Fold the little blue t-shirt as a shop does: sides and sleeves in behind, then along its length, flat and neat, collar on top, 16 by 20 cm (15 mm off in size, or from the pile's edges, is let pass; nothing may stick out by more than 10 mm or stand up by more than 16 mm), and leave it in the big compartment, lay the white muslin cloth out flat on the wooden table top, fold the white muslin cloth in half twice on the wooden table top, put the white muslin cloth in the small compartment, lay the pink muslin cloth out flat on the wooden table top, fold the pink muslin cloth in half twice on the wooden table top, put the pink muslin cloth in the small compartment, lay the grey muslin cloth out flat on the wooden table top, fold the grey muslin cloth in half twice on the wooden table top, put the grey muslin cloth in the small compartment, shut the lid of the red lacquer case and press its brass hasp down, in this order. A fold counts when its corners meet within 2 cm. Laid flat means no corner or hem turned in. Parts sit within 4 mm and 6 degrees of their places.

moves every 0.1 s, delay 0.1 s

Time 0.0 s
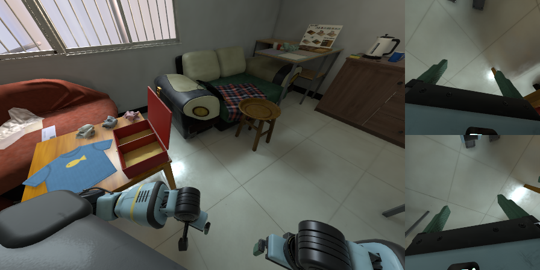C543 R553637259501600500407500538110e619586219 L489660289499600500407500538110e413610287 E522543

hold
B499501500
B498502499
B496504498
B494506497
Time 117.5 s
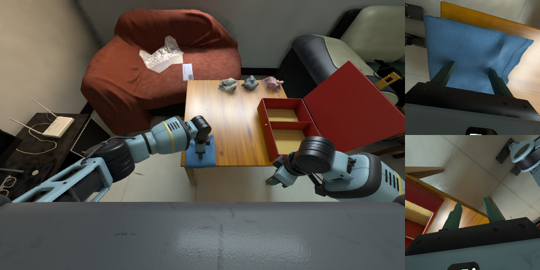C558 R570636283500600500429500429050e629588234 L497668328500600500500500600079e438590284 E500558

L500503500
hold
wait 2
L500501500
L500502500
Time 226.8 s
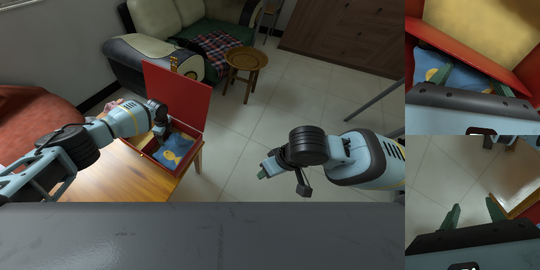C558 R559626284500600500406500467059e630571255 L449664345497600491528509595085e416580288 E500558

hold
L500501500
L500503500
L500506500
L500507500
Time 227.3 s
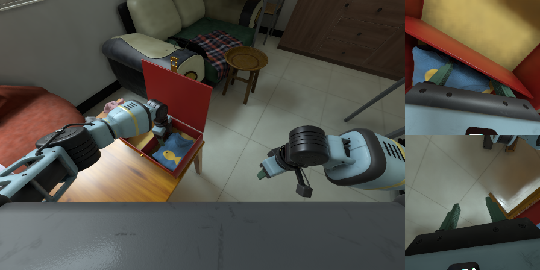C558 R559626284500600500406500467059e630571255 L449665345497600491528509596085e417580287 E500558

L500508500
L500507500
L500506500
L499505500
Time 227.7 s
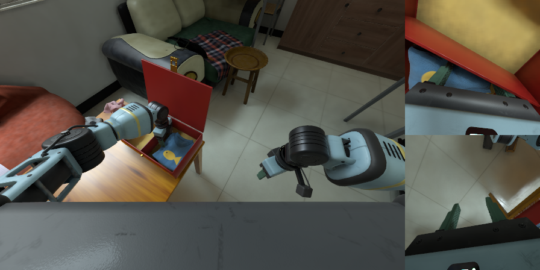C558 R559626284500600500406500467059e630571255 L449668345498600491528509595085e419581287 E500558

L500505499
R500500501
L499505499
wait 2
L499504499
L500503499
hold
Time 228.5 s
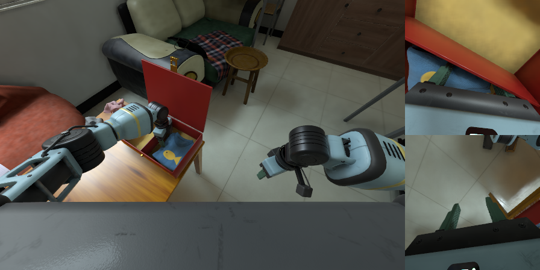C558 R559626284500600500406500467059e630571255 L450668345498600492528509596085e419582287 E500558

hold
L499503499499501501504e502497501
L498503498500503500508
L497503497500503500500
L497503497499503500504
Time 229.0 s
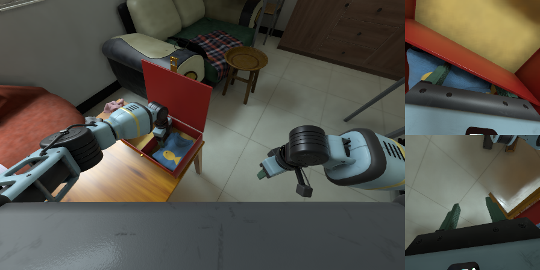C558 R559626284500600500406500467059e630571255 L449668345498600492531508595093e417581287 E500558

L497503497499503501500
L497503497500503501500
hold
L498503498499501500500
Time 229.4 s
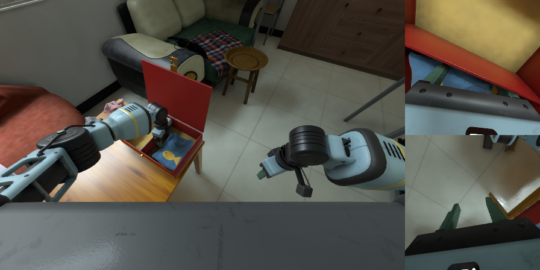C558 R559626284500600500406500467059e630571255 L448668345497600493535507593096e416581287 E500558

hold
hold
L499502498
L499499498
L499493498
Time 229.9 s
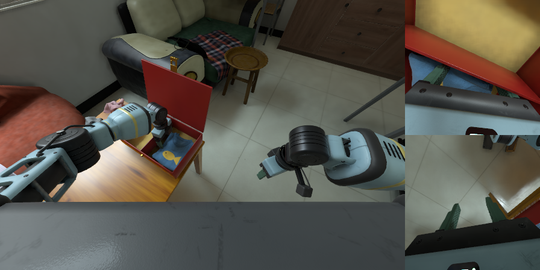C558 R559626284500600500406500467059e630571255 L448668344498600493535508593096e416581287 E500558

L499482498
L501470498
L502460494
L504454489
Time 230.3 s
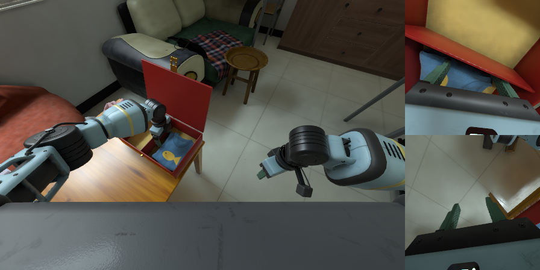C558 R559626284500600500406500467059e630571255 L449658343497600492535508593096e409576287 E500558

L504455484e475479499
L504460481e478480498
L503471483
L502481487
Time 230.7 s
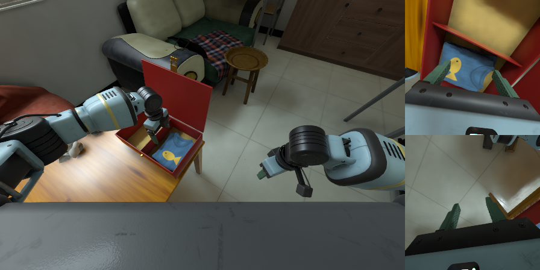C558 R559626284500600500406500467059e630571255 L450640337497600493535508593096e399568286 E500558

L501491492
hold
hold
hold
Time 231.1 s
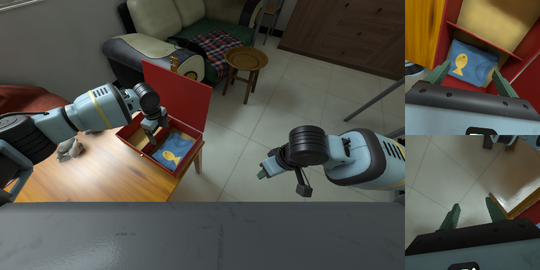C558 R559626284500600500406500467059e630571255 L451636334497600492535508593096e397567286 E500558

L500500500500497500497
L500500500501494500492
L500501500502490499500
L500501501502487499494
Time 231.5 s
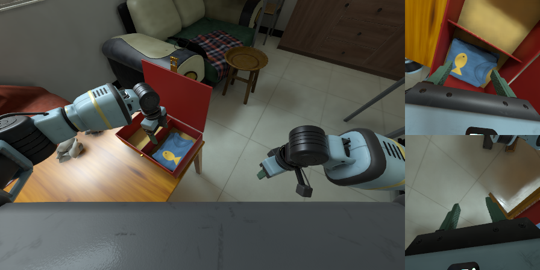C558 R559626284500600500406500467059e630571255 L451636334498600494527507596088e397568285 E500558

L501502502502485499500
L501502502502484499494
L501502502502484499500
L501503503502484498494
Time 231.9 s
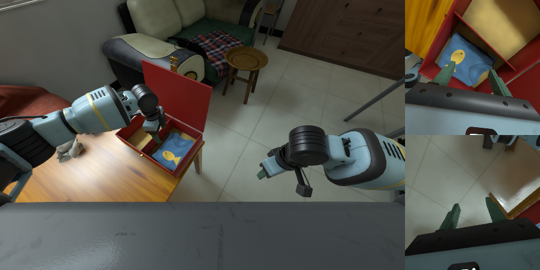C558 R559626284500600500406500467059e630571255 L451637335501600496503503600076e396569284 E500558

L501504504503484498500
L501504505503484499494
L501504505502484499500
L502505505502484499494e500501500
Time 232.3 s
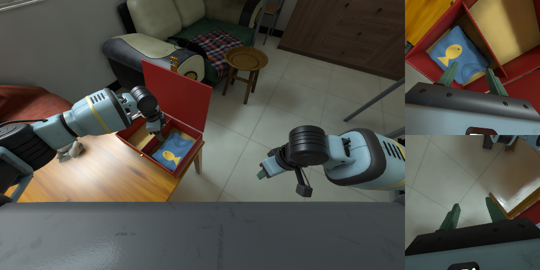C558 R559626284500600500406500467059e630571255 L451639337503600501479500598064e396571283 E500558

L502506506502484499500
L502506506502485499493
L502506506503484498500
L502507506503484498494
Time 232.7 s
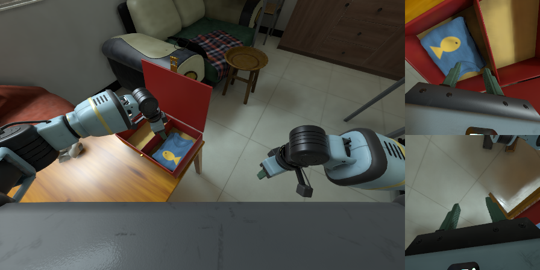C558 R559626284500600500406500467059e630571255 L452641339505600505455497589051e396572282 E500558

L501507507502484499500
L502508507502484499494
L502509507503484499500
L503510508502484499496
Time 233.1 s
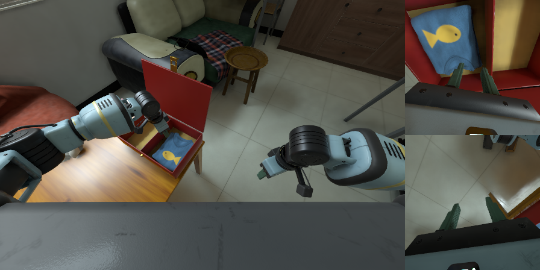C558 R559626284500600500406500467059e630571255 L453645342504599510435495576039e398575282 E500558

L503516509501484498500
L503523511500485497496
L504528512500485497500
L505530512500486497500
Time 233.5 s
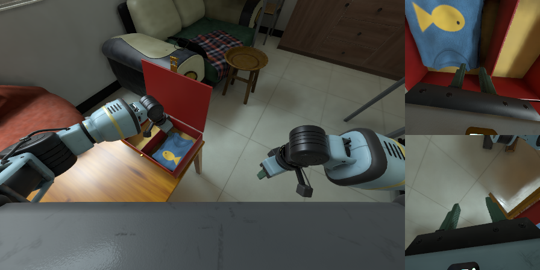C558 R559626284501600500406501467059e630571255 L455654347505599511418498558031e405581282 E500558

L504525510500489498500e518508503
L502517508500493498500
L501508505501497499500
hold
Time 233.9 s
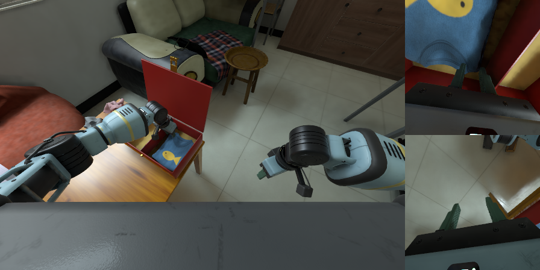C558 R559626284500600500406500467059e630571255 L456662350507599512412500548031e411583283 E500558

hold
hold
L499502501
L499504502
L499508501
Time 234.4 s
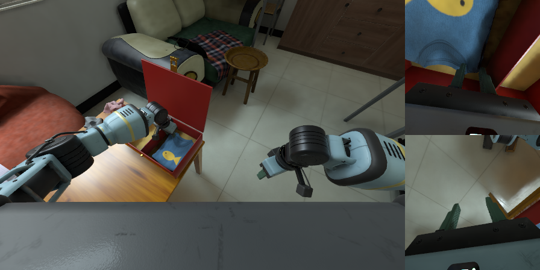C558 R559626284500600500406500467059e630571255 L455663351507599512412500548031e411584283 E500558

L498510501
L499509501
L500506501
L500503500
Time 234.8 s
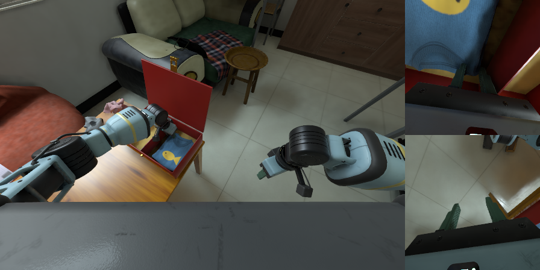C558 R559626284500600500406500467059e630571255 L455667351507599512412500548031e413585283 E500558

L500501500500500500497
L500501500500499500508
hold
L500501500500500500500
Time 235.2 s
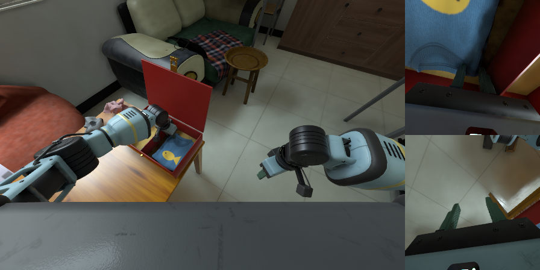C558 R559626284500600500406500467059e630571255 L455667351507599512412500547029e413585283 E500558

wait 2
L501500499500500500494
L502500499500500500490
L502501499
L502501499500500500492
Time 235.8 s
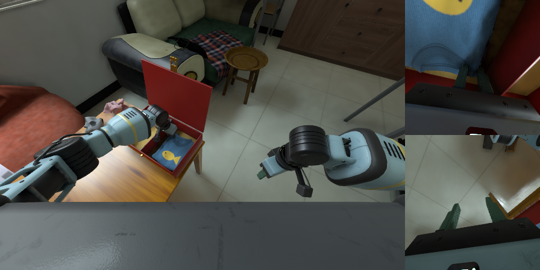C558 R559626284500600500406500467059e630571255 L456667351507599512412500547019e413585283 E500558

L502500498
L502500498500500500496
L502501499
L502501499
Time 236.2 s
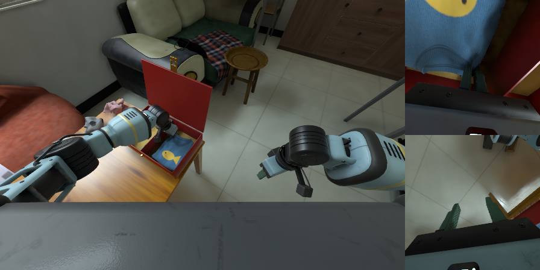C558 R559626284500600500406500467059e630571255 L456667350507599512412500547007e413586283 E500558

L503501498
hold
hold
hold
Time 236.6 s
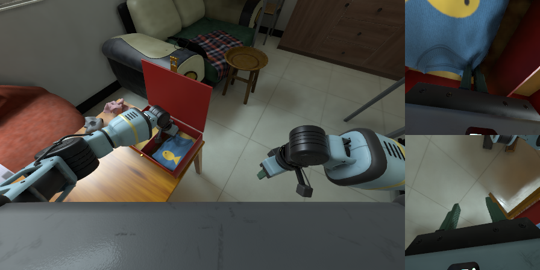C558 R559626284500600500406500467059e630571255 L457667350507599512412500547007e413586283 E500558

L501497500
L501493499
L500492500
L499492500500500500495
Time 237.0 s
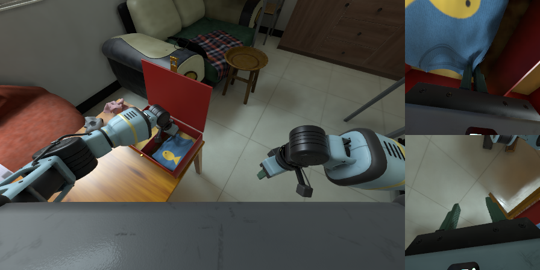C558 R559626284500600500406500467059e630571255 L457665349507599512412500548007e412585283 E500558

hold
hold
L500500500
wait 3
L500496500
L500492500
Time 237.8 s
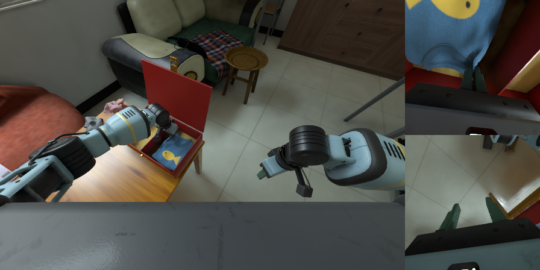C558 R559626284500600500406500467059e630571255 L457663349507599512412500548004e411584283 E500558

L499491500
L499492500
L500494500
hold
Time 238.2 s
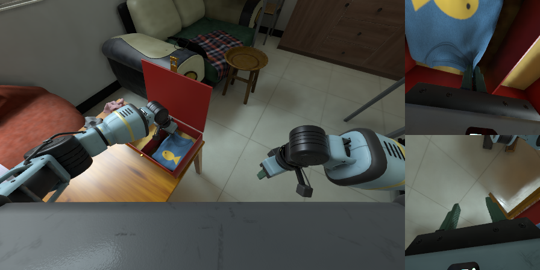C558 R559626284500600500406500467059e630571255 L457660349507599512412500548004e409583283 E500558

hold
hold
L499502501
L499504501
L499506501
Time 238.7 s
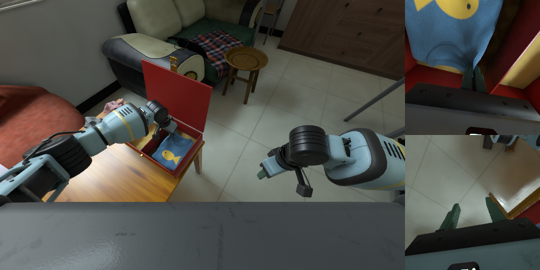C558 R559626284500600500406500467059e630571255 L457660349507599512412500548004e410583283 E500558

L499507501
L500509502
L500510502
L500509501
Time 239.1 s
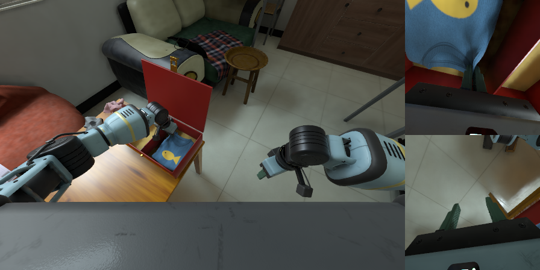C558 R559626284500600500406500467059e630571255 L457664350507599512412500548004e412585283 E500558

L500508501
L500507501
L500505501
hold
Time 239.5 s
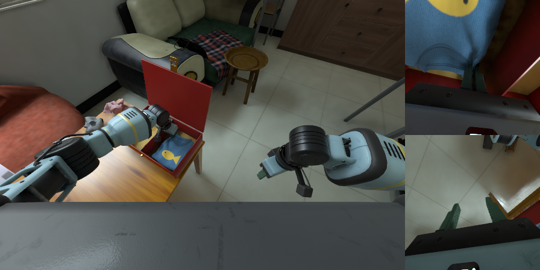C558 R559626284500600500406500467059e630571255 L456667351507599512412500548004e414586283 E500558

hold
L499501501500500500510
L497500502500500500514
L496500502
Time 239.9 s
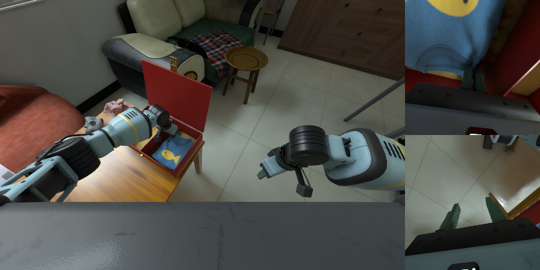C558 R559626284500600500406500467059e630571255 L456667351507599512412500548012e414586283 E500558

L497499502500500500508
L497497502
L498496501500500500508
L498495501
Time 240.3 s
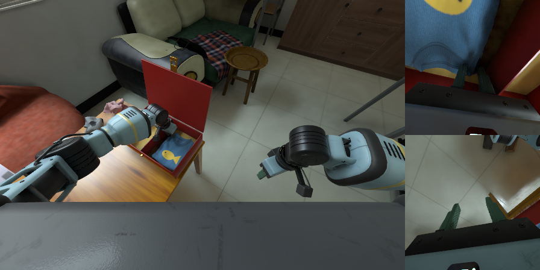C558 R559626284500600500406500467059e630571255 L455666352507599512412500548033e413585283 E500558

L499494501
hold
L499499500
hold
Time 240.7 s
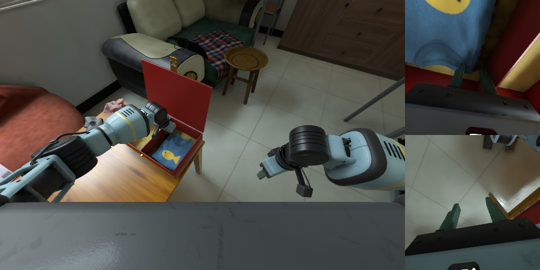C558 R559626284500600500406500467059e630571255 L454664352507599512412500548034e412585283 E500558

hold
L499495499e496495501
L498488499500500500505e492492501
L497480499e487491501
L494475498500500500508
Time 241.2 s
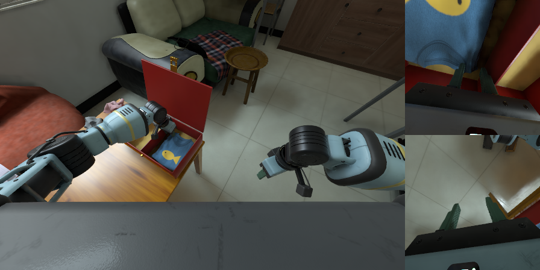C558 R559626284500600500406500467059e630571255 L454661351507599512412500548039e409582284 E500558

L493473497
L492474497500500500503
L494481496
L494485498
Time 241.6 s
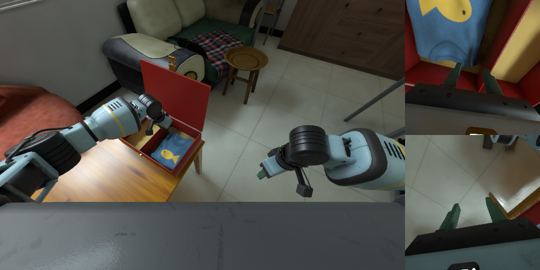C558 R559626284500600500406500467059e630571255 L452650350507599512412500548050e402578283 E500558

L497493498
hold
hold
hold
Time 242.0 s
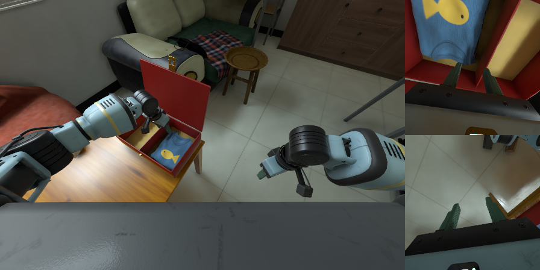C558 R559626284500600500406500467059e630571255 L450647349507599512412500548050e401577282 E500558

hold
L501500500501499501495
L502500501501499502483
L503500502501500502500
L504501503502500503491
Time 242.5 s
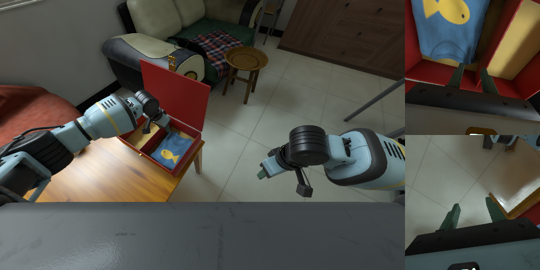C558 R559626284500600500406500467059e630571255 L451647350505599513412498547033e402577283 E500558

L504502503502500503500
L503504503502500503500
L502509503
L502516504
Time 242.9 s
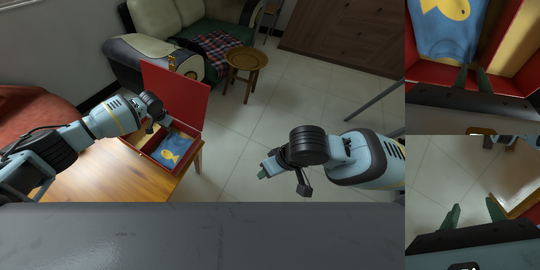C558 R559626284500600500406500467059e630571255 L452649351501599516412493547024e405578284 E500558

L502520504
L503522503
L501521501
L501518501
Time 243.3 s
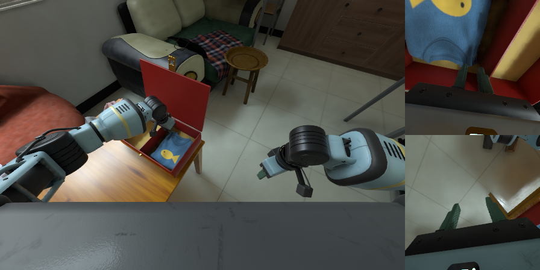C558 R559626284500600500406500467059e630571255 L453658352501599515412493547024e410582284 E500558

L500516501
L500514500
L500511500
L500507500
